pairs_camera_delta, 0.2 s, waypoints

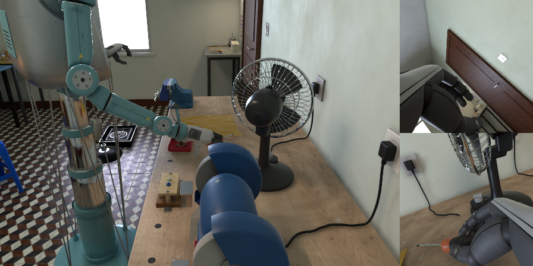R 55 21 1196, 49 19 85, 83 21 -52, 20, tips 19 29 124, 21 64 125, 4 66 125. L -381 -389 1692, 44 33 84, -43 89 -13, 31, tips 15 -24 124, 21 -70 126, 4 -70 125. Base. Camera 577, -2 -91 -41

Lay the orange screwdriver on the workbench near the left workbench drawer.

R: position x=+0 y=+17 z=+8 rotation rx=+0.1 ry=+0.0 rz=+0.0 grip=-15 thumb thumb_x=+0 thumb_y=+17 thumb_z=-6 index index_x=-1 index_y=-11 index_z=-4 middle middle_x=+1 middle_y=-5 middle_z=-2 | L: position x=+0 y=+0 z=+0 grip=+1 thumb thumb_x=+0 thumb_y=+0 thumb_z=+0 index index_x=+0 index_y=-1 index_z=+0 middle middle_x=+0 middle_y=+0 middle_z=+0 | base forward=+0 left=+0 turn_left=+0.0
